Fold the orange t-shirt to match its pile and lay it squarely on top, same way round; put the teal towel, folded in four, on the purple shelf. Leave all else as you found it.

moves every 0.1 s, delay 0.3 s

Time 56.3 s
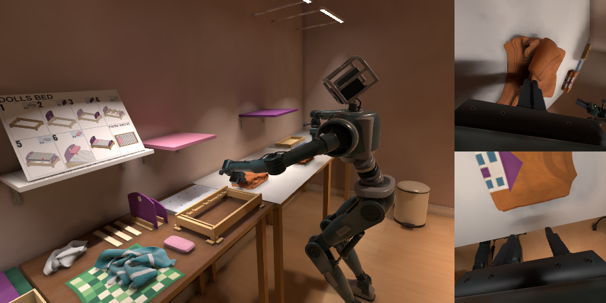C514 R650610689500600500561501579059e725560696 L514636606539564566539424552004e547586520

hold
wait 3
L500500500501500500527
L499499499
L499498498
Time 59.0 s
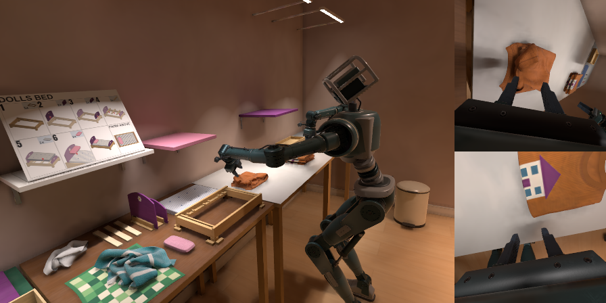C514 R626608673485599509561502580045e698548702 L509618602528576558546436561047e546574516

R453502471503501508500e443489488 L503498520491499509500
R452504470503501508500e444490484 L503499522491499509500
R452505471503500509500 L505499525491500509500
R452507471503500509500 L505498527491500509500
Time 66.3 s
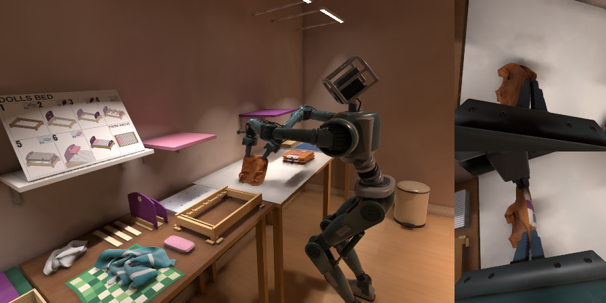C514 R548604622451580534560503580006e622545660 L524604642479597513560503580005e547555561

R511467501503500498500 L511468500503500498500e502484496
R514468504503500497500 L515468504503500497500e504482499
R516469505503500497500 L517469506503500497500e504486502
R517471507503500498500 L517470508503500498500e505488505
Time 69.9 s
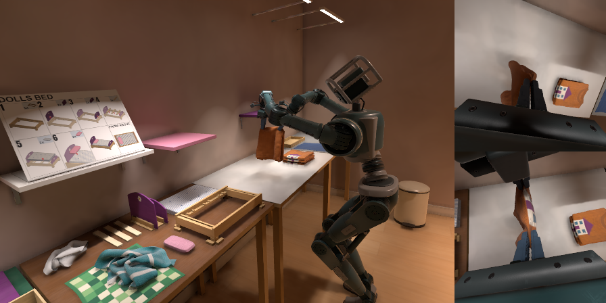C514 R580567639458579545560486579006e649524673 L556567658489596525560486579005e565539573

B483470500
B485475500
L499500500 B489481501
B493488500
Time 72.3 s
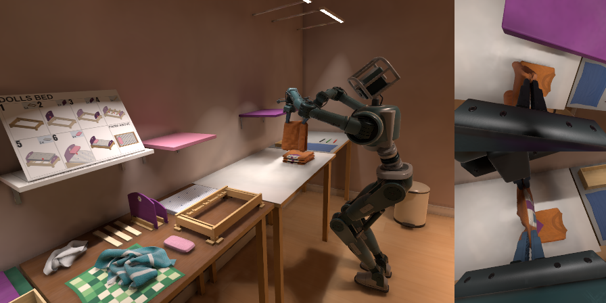C514 R629567686458579545560487579006e698524721 L606567706489596525560486579005e614539621

B500479500
B500483499
B500487499
B500493500
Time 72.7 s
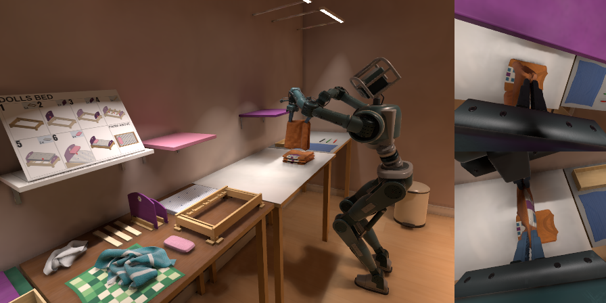C514 R635567694458579545560487579006e703524728 L612567714489596525560486579005e620539628

hold
hold
hold
hold
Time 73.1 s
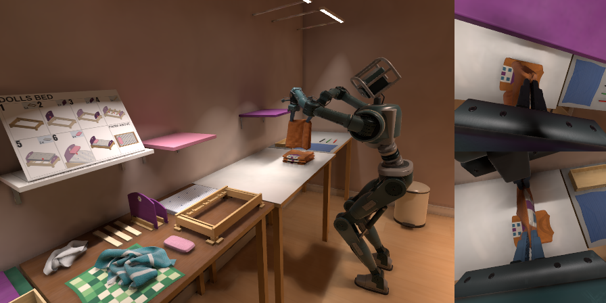C514 R638567697458579545560487579006e707524732 L615567717489596525560486579005e623539632

hold
hold
hold
hold
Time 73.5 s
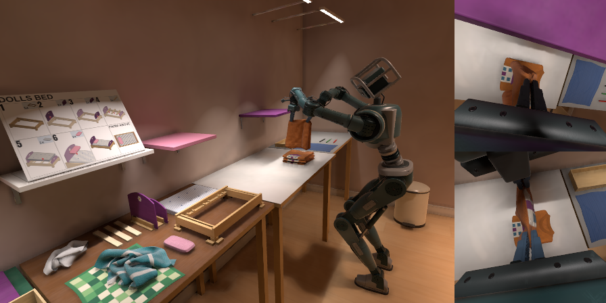C514 R638567697458579545560487579006e707524732 L614567717489596525560486579005e623539632

hold
hold
hold
hold
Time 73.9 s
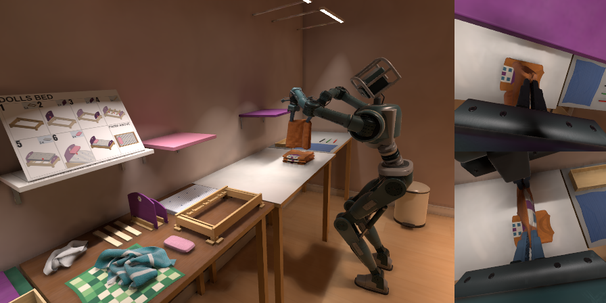C514 R638567697458579545560487579006e707524732 L614567717489596525560486579005e623539632

hold
hold
hold
hold
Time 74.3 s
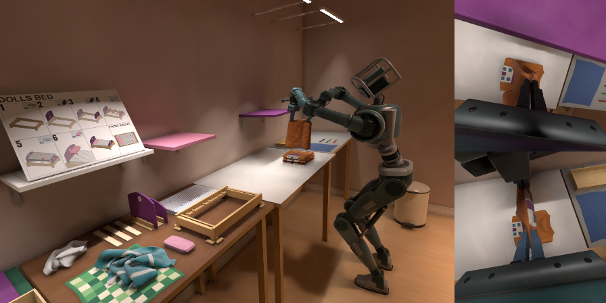C514 R638567697458579545560487579006e707524732 L614567717489596525560486579005e623539632

hold
hold
hold
hold
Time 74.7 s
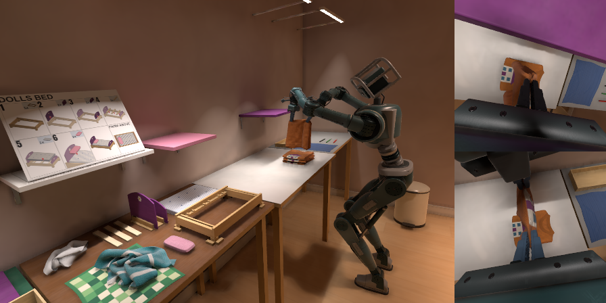C514 R638567697458579545560487579006e707524732 L614567717489596525560486579005e623539632

hold
hold
R503500506501500499500 L503500506501500499500
R506500512502500499500 L506500512502500499500
R510500520502500498500 L510500520502500498500
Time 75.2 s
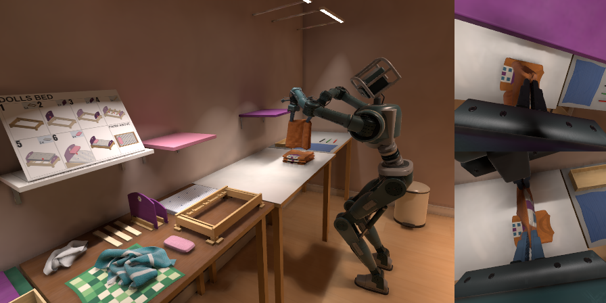C514 R638567697458579545560487579006e707524732 L614567717489596525560486579005e623539632

R513500525503500498500 L512500525503500498500
R515500528504500497500 L514500528504500498500
R515501528504500497500 L515500528504500498500
R515501526504501497500 L515501527504500498500
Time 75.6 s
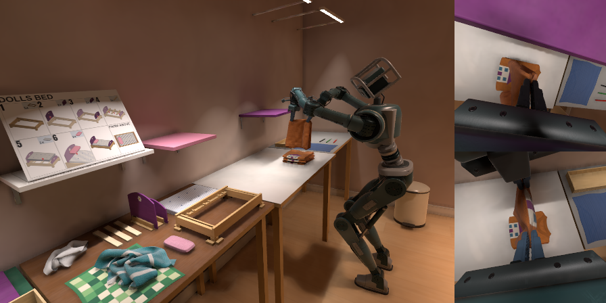C514 R640567703460579547559484579006e711524737 L617567723491596527559483579005e626539638

R516501526504501497500 L515501527504500498500
R516501527504500497500 L515502527504500497500
R517502528504500497500 L517502527504500497500
R518505529504500497500 L518505529504500497500
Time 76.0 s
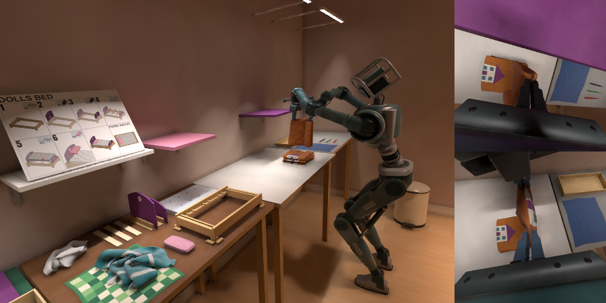C514 R647568714463578551559477577006e718525743 L624568734494594532559477577005e632540647

R518507528504500497500 L518507529504500497500
R516510523504500497500 L515510524504500497500e515504514
R512513517504500496500 L511513517505500498500
R506519509504500497500 L506518509504500498500
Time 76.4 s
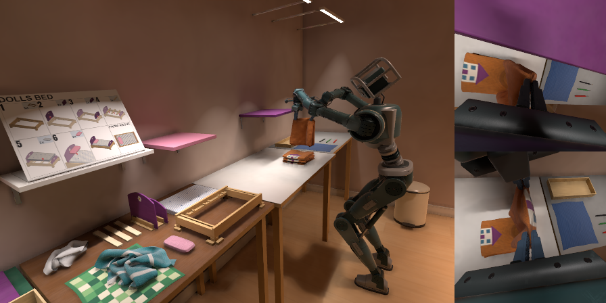C514 R654569726466576555558471576006e727527750 L631569746498593537558471576005e641543656

R503524504503500498500 L503524504503500498500
R501524501502500498500 L501523502502500498500
R501519500 L500519501
R500510500 L501511500501500499500
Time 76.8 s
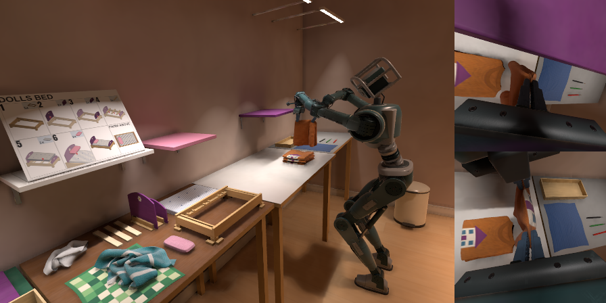C514 R658576732469574559556464574006e729530753 L635575752501591542557465574005e640546657

R500504500
hold
hold
hold
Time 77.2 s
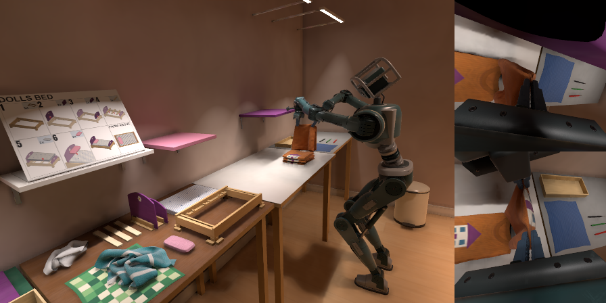C514 R659582733470574560556463574006e727532753 L635582753503590544556462574005e637550655

hold
L499500500
hold
L499500500
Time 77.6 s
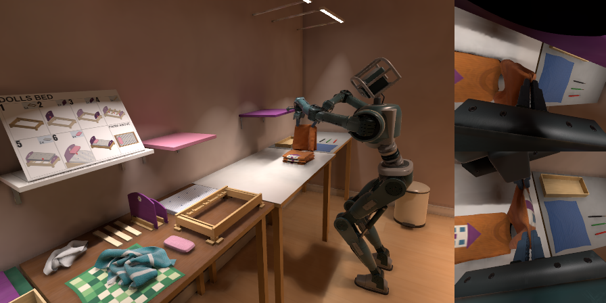C514 R659582733470574560556463574006e727532753 L635582753503590544556462574005e637550655

hold
hold
hold
hold
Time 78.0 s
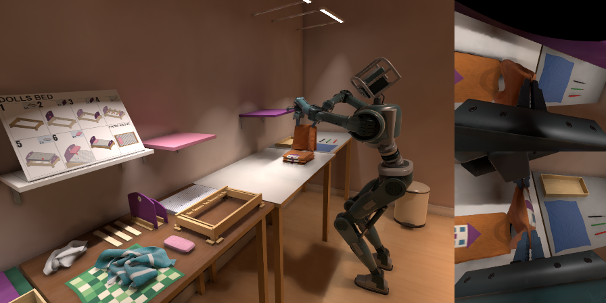C514 R659582733470574560556463574006e727532753 L635582753503590544556462574005e637550655

hold
hold
hold
hold
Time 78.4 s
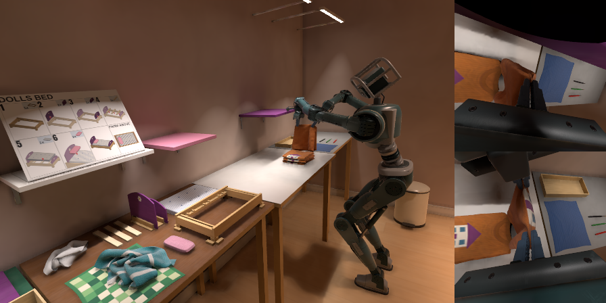C514 R659582733470574560556463574006e727532753 L635582753503590544556462574005e637550655

R500505499 L499505499
R499510497 L498510497
R496513494501500500500 L495514494
R492512491 L493513491
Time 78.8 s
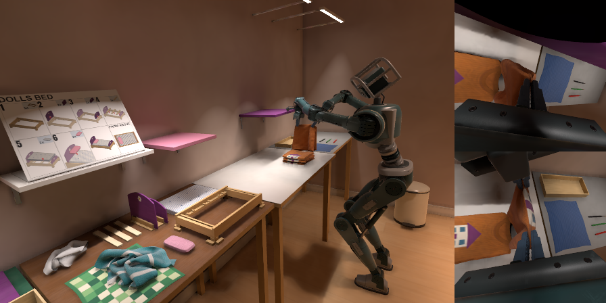C514 R659582733470574560556463574006e727532753 L635582753503590544556462574005e637550655

R490510486502500499500 L490510486501500499500
R488508482502500498500 L488508482502500498500
R486506481 L485506480e480504475
R485506481501500499500 L485506481502500499500e482503477
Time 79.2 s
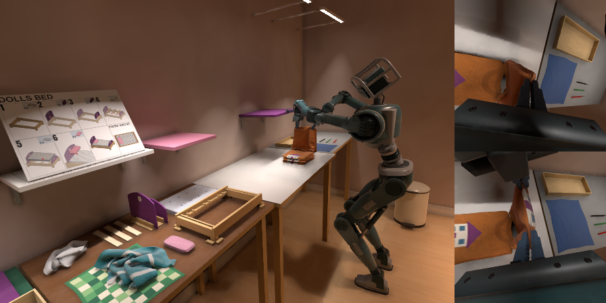C514 R656587730470574560556462574006e721534751 L633588750503590544556462574005e632553651

R486507482502500499500 L487507482502500499500
R487509482502500499500 L488509482502500498500
R488509483502500499500 L487509483
R488510483502500498500 L487509483501500498500
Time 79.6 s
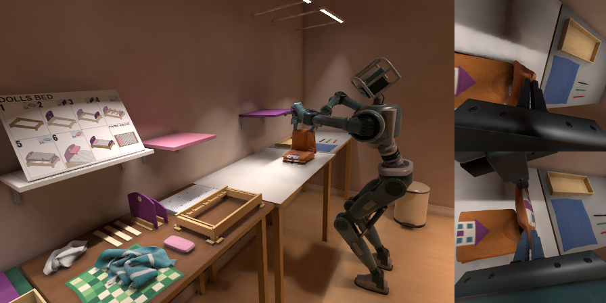C514 R650590722472573562555460573006e711535744 L627590742504588546556459573005e624556641

R488510483502499498500 L488510483502500498500
R488511483502499499500 L488511483
R488511484502500499500 L488512484502500499500
R488512485502500499500 L489512485502500499500
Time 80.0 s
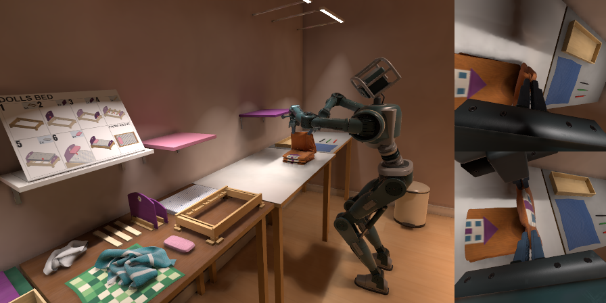C514 R645594715474572564554456572006e702537737 L622594735507587548554456572005e618560633

R489512485502500499500 L488513485502500498500
R489513485502500499500 L489513485e494506483
R489514485e486507481 L489513485501500499500
R489514485501500499500 L489514485501500499500
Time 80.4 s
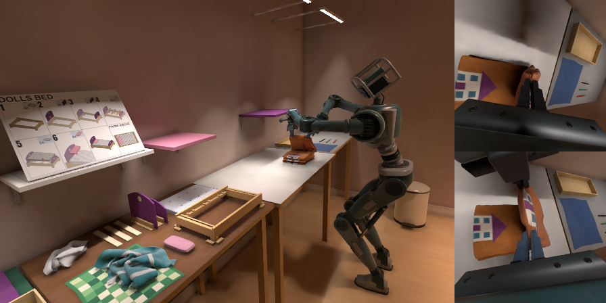C514 R640599708474571566553453571006e695540730 L617599728508586551554453570005e615564625

R490514486502500499500 L489515485501500499500
R490516486 L490516486501500499500
R490516486501499499500 L490516486502500499500
R490515486501499499500 L490516486
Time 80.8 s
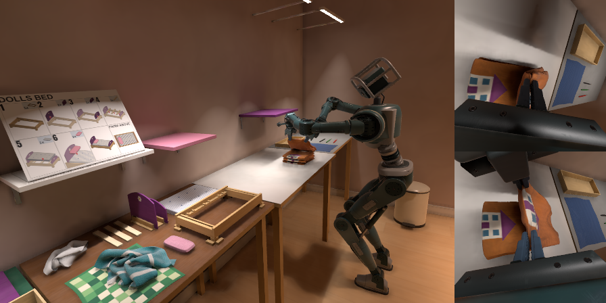C514 R635605702476570567553451569006e690543722 L612605722510585552553451570005e612567618

R490516486 L490516486501500499500
R490516486502500499500 L490516487501500499500
R490516486 L490516487501500499500
R490515486502500499500 L490516487502500499500
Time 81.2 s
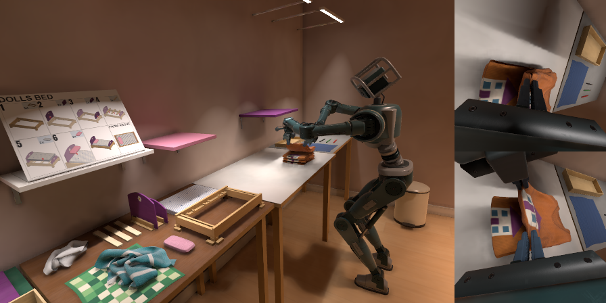C514 R632611697476569568552450569006e686547716 L608611717510584554552449569005e611570613

R490516487 L491516487
R491516488501499499500 L491516487501500499500
R492513489501499499500e496520489 L492513490501500499500
R495510492e497525496 L494510492
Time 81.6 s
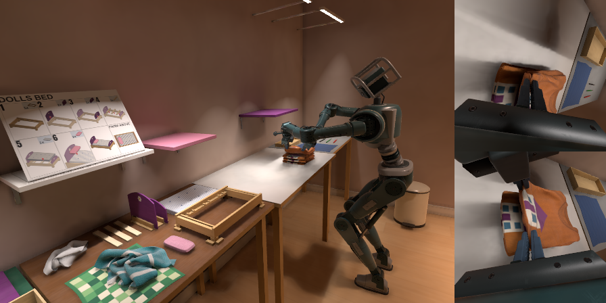C514 R627618691478568570552447567006e682554706 L603618711512582555552447567005e611576606

R498506496e499519501 L497506496
hold
R500501500500500500500
R499500500
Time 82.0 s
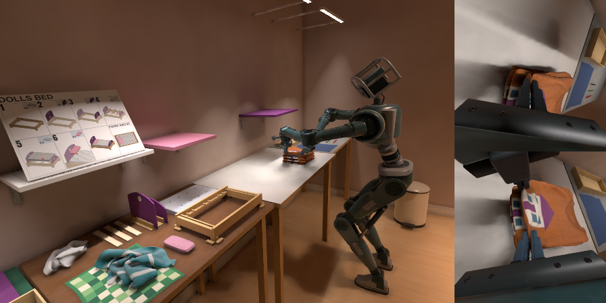C514 R624623687478567571551446567006e680563703 L600623707513582556551446567005e611578603

hold
hold
hold
hold
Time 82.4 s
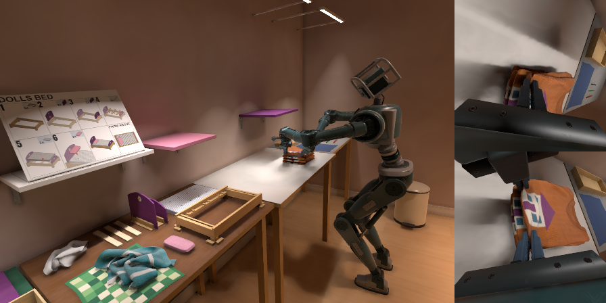C514 R624624687478567571551446567006e680563703 L600624707513582556551446567005e611578603

hold
hold
L499501500
hold
L500501500
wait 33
R499500498499500501526 L498501498500500500528
R497500496498500501500e500505501 L496500496499500501500
R496500494497500502500 L495500494497500503500
R495499494495500504500 L496498494495500504500
